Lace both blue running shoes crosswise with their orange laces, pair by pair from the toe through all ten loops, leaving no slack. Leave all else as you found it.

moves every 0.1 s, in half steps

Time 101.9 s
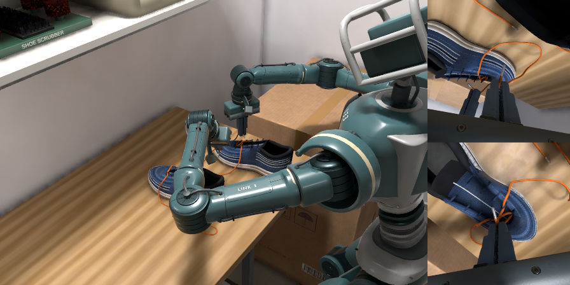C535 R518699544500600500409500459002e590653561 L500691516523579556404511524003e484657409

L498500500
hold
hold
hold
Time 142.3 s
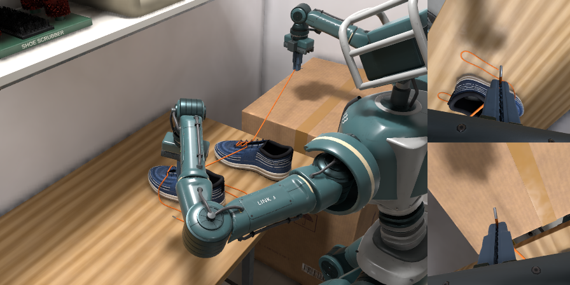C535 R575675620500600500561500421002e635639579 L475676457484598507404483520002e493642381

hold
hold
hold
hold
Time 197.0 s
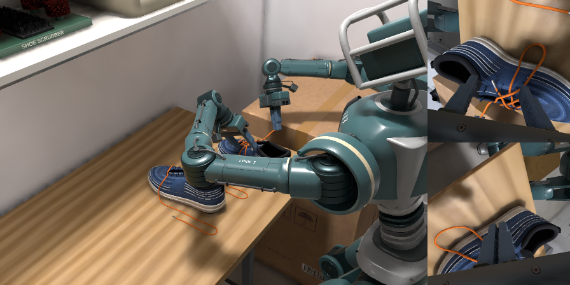C535 R550702554508584447557452433003e620658576 L523701527555584507428542556062e488657447

hold
hold
L500500500500500500460
L502502498500500500460
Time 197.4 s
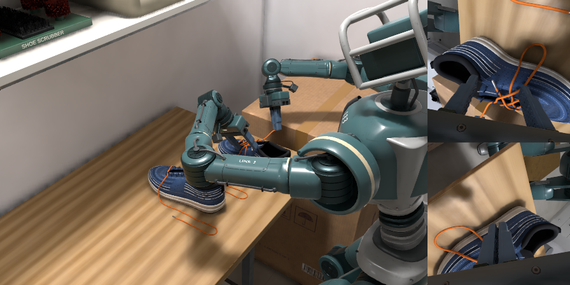C535 R549702554508584447557452433003e620658576 L523701527554584507428542555059e488656447

L505504497500500502460
L505504495500500502468
L505504497
L505504497
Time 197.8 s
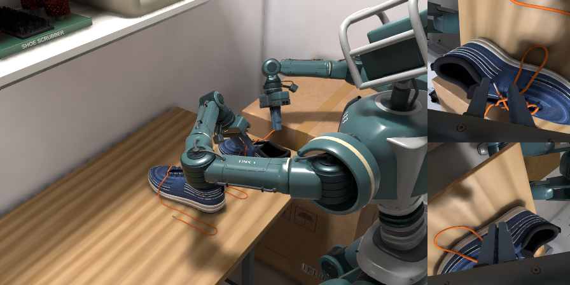C535 R549702554508584447557452433003e620658576 L524701526554584507428541555023e487657447

L505502497
L505504497
L507506497500502500500
L506506499
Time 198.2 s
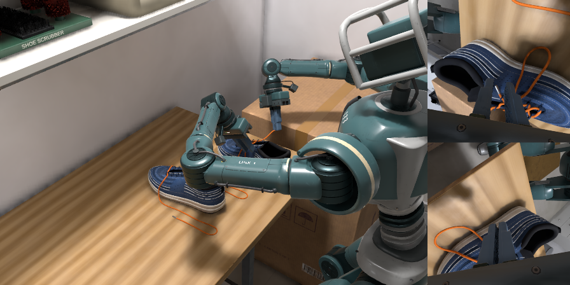C535 R549702554508584447557452433003e620658576 L526702525554584507428541556018e487657446

L506506501
hold
L500502500500498500492
L498500500494488499500
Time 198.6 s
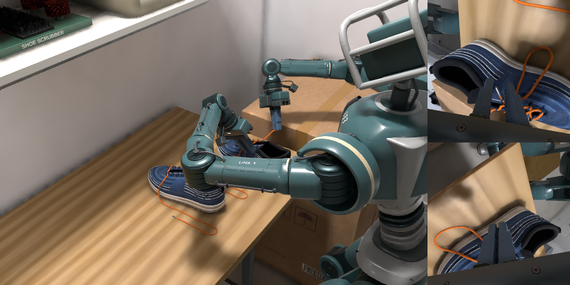C535 R549702554508584447557452433003e620658576 L526703525554584507428541556015e488658446

L498502502488480500500
L497502504484476499500
L497502506484476497500
L497502504490484498500
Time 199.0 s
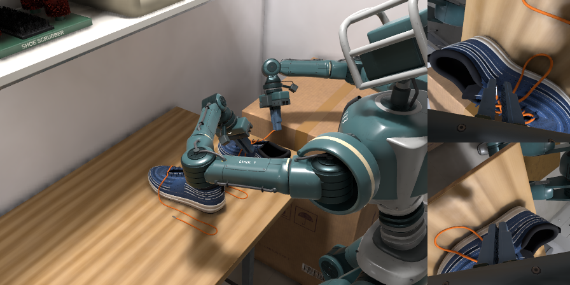C535 R550702554508584447557452433003e620658576 L526704526554584507421547539010e488657447

L500502500496494499490
hold
hold
hold
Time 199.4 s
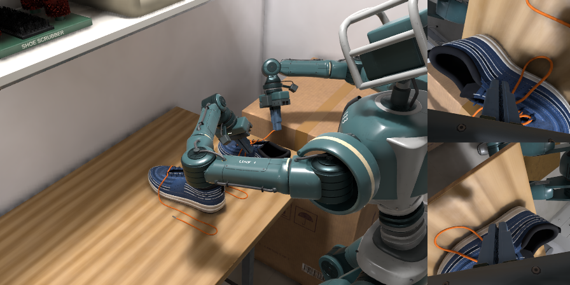C535 R549702554508584447557452433003e620658576 L526704526554584507420548536002e488657447

L500502500
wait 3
L502502500
hold
hold
R524498490511514498500 L498500489499500504500
R546496482521528494500e564478518 L494498477498496510500
R557492478523534494500 L498490467495490526500
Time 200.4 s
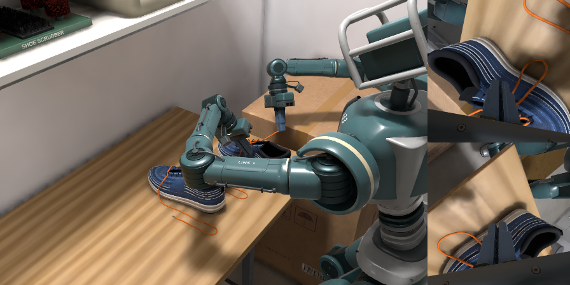C535 R554701552505588453549457424003e627656578 L525704524551586507418546535002e487657445

R557492480523534494500 L503484464490482543500
R557492480524534492500 L507480463486478554500
R557492480524534492500 L508478459486476554500
R557492478523532494500 L510482447487474546500
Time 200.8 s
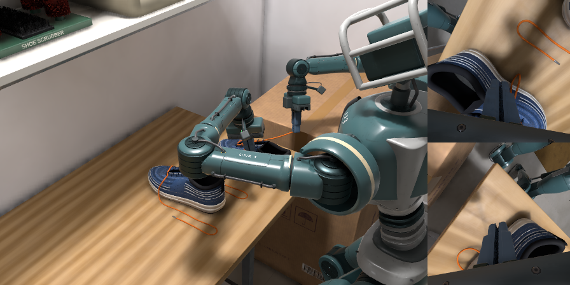C535 R566700547499595469525470408003e640652580 L526700515517599504403515519002e486646444

R559492480525532495500 L514486434489472535500e501458496
R559492480526534493500 L520492416492472519500e493470470
R557492480524534492500 L522496404497472506500e486488443
R552496481522534492500 L521500396500470500500e485498426
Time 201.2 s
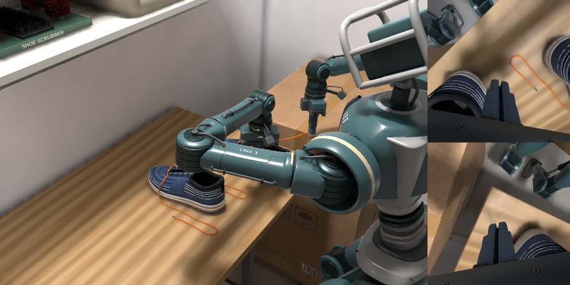C535 R579698543498599488500488401003e649648579 L530698498499600501400499498002e484639438

R544502484521534494500 L521500396500470498500e488496421
R523522486515536495500 L523502398498470498500
R500542490509538498500 L523508411498468498500
R479558492504540499500 L516530446498464498500
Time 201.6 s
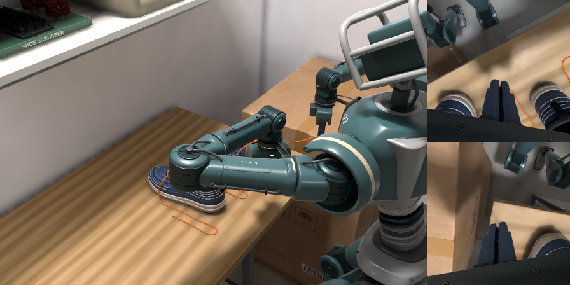C535 R584702540500600500474500404003e648649580 L534699477499600501403499475002e483639422

R469568494502540498500 L511552486500460498500
R462572495500540500500 L506572521500454500500
R464568495500538502500 L503582541500452500500
R469558492500534502500e466524496 L504582545500454500500
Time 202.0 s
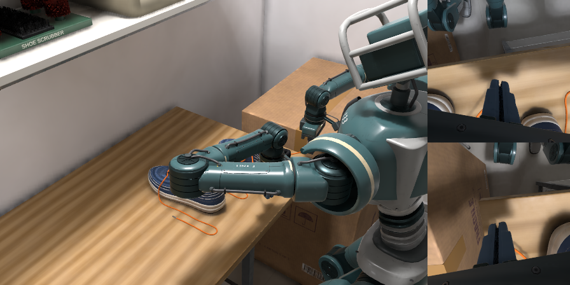C535 R577717539501600500447500415003e639657579 L536713479500600500416500445002e483648427

R474546489500530500500e470522496 L504576542502456500500
R478538486500526500500e472522495 L506562532502462500500
R483530485500524500511 L508546522502470500511
R490516490 L506526511502484500500
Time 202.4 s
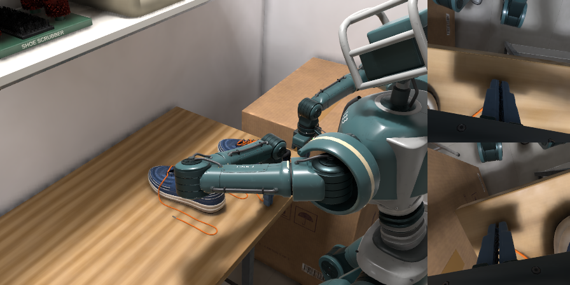C535 R572726536501600500430500428008e633661578 L538727486499600500435500424005e484656435

hold
R500500500500500502500
R498498502500500502522 L498500502500500500523
R486492510500494500500 L488492512500504500500
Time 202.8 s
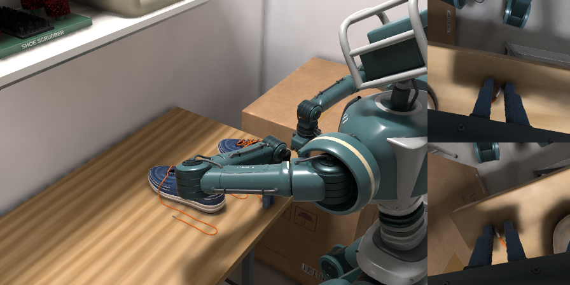C535 R571726536500600500429500430023e632662578 L538728486499600500437500423022e484657435

R474484518500486500500 L477482526500508500500
R470480521500482500500 L472478531500510500500
R470480519500484500500 L474478528500510500500
R482486511500490500500 L483486515
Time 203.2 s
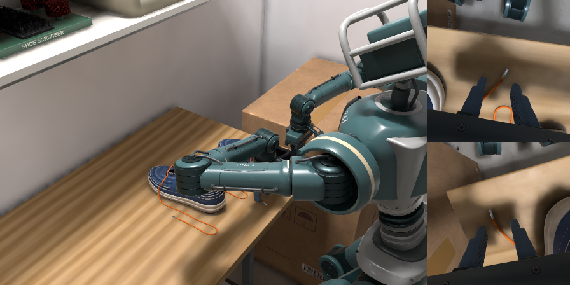C535 R565723540500600500437500422036e629659578 L532724492500600500432500427036e484654436

L493496505
hold
hold
hold
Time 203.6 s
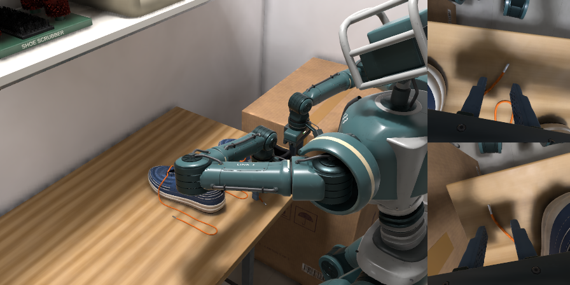C535 R565722540500600500439500421036e629659578 L532723493499600500431500427036e484654435

hold
hold
hold
hold
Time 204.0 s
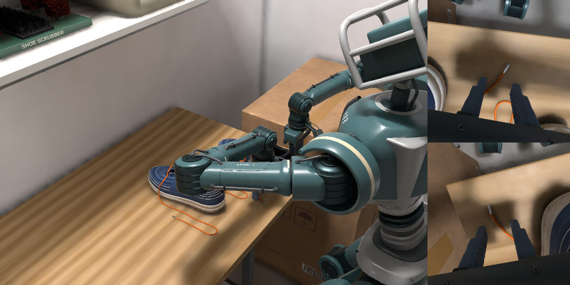C535 R565722540500600500439500421036e629659578 L532723493499600500431500427036e484654435

hold
hold
hold
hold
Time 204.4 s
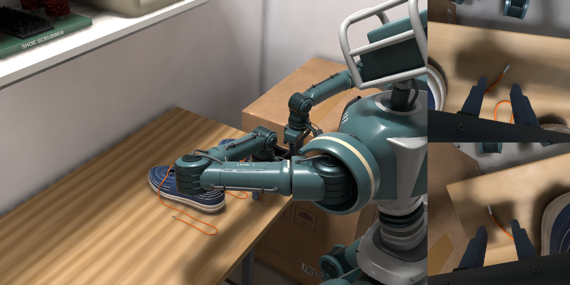C535 R565722540500600500439500421036e629659578 L532723493499600500431500427036e484654435

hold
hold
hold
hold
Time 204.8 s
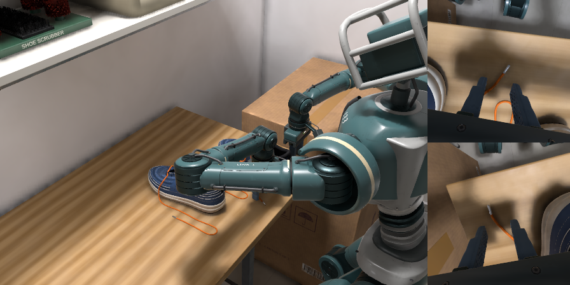C535 R565722540500600500439500421036e629659578 L532723493499600500431500427036e484654435

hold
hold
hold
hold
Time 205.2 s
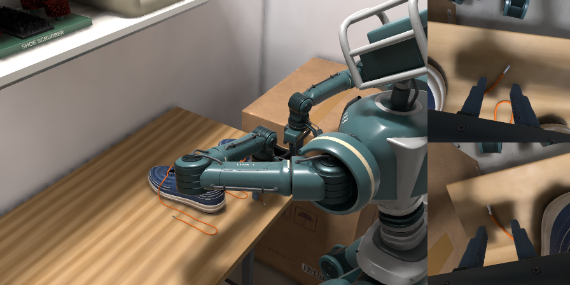C535 R565722540500600500439500421036e629659578 L532723493499600500431500427036e484654435

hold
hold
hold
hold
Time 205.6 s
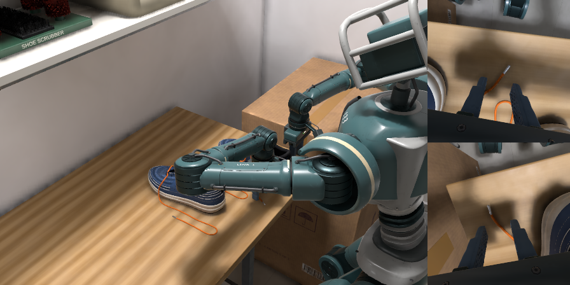C535 R565722540500600500439500421036e629659578 L532723493499600500431500427036e484654435

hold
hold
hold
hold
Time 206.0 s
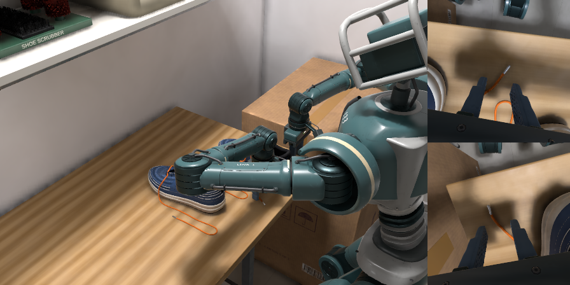C535 R565722540500600500439500421036e629659578 L532723493499600500431500427036e484654435

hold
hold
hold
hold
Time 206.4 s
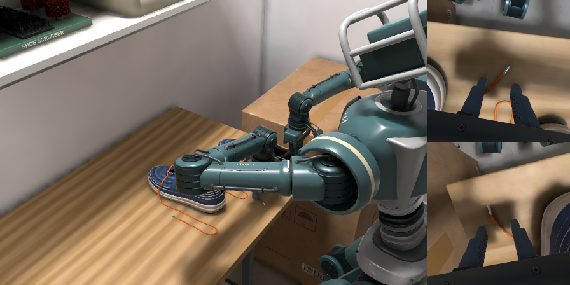C535 R565722540500600500439500421036e629659578 L532723493499600500431500427036e484654435

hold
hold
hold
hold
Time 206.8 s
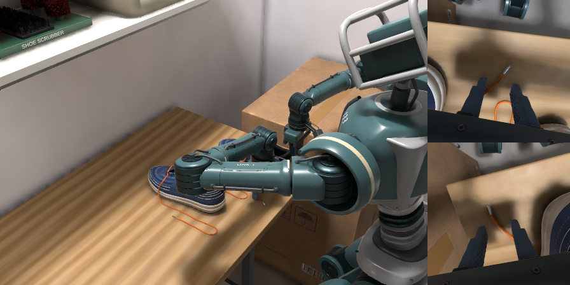C535 R565722540500600500439500421036e629659578 L532723493499600500431500427036e484654435

R500500500500500500483 L500500500500502500476
R500504500500496500500 L500504502498516500500
R502510502500492500500 L500508502498530498500
R502512502500490500500 L502510502500536498500
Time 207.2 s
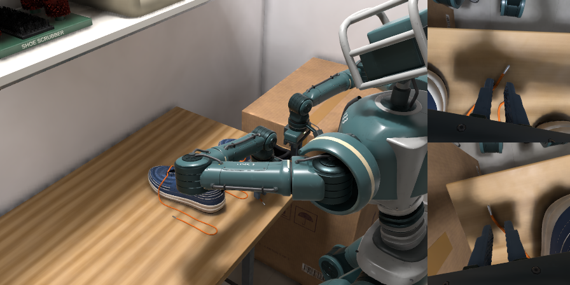C535 R565723540500600500441500419019e629659578 L532724493500600500424500436013e484654436

R504512503500490500500 L502510502500538500500
R502514500500492500500 L502512502500534500500
R502514500500494500500 L500512500500528500500
R500514500500496500500 L500514500500516500500
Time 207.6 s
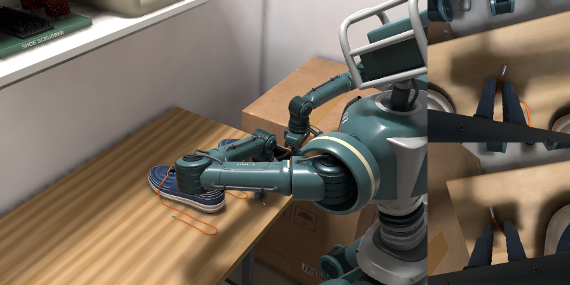C535 R565726540500600500446500416019e629660578 L532726493500600500410500456012e484655436

R500514500 L500512500500506500500
R500510500
R500506500500500500481 L500500500500500500488
R502504500
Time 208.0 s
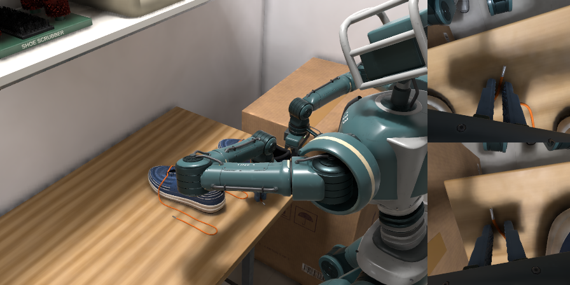C535 R565727540500600500447500415017e629661578 L532728493500600500409500459012e484655437

hold
R502502502502500498500
R502502502
hold
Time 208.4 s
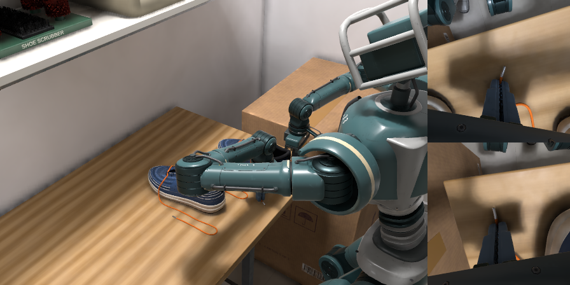C535 R565727540500600500447500415002e629661578 L532728493500600500409500459002e484655437

L500502500
hold
hold
hold
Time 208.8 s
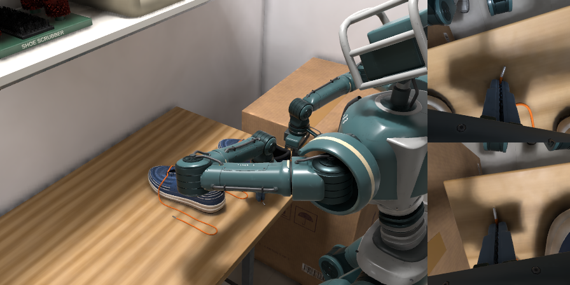C535 R565727540500600500447500415002e629661578 L532728493500600500409500459002e484655436

hold
hold
R499452504 L500462500
R497404508 L500422502
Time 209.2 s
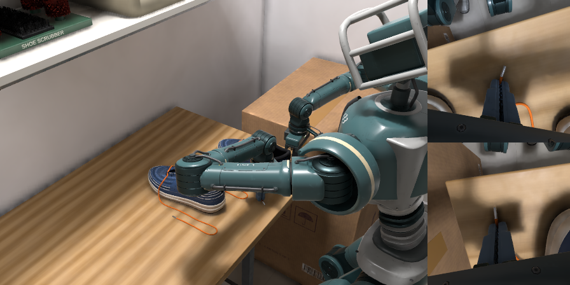C535 R565724541500600500447500415002e629660578 L532725493500600500409500459002e484654436

R481386515 L491406504500504500500
R464396528 L480416509498510500500
R443408546 L464430518498520500500
R429416556e454454494 L453440524498528500500
